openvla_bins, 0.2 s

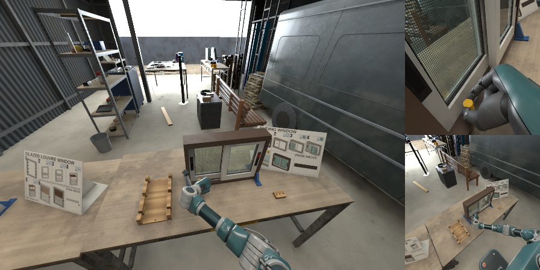R -14 272 812, -22 17 96, 94 -22 26, 5, tips 16 32 124, 17 59 125, 7 45 62, -11 43 56, -22 42 51. Base. Head -8 35. Camera 750, 0 -82 -58

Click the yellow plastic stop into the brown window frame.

128 128 129 128 128 128 0 128 128 128 128 128 128 128 128 128 128 128 128 128 128 128 128 128 128 128 128
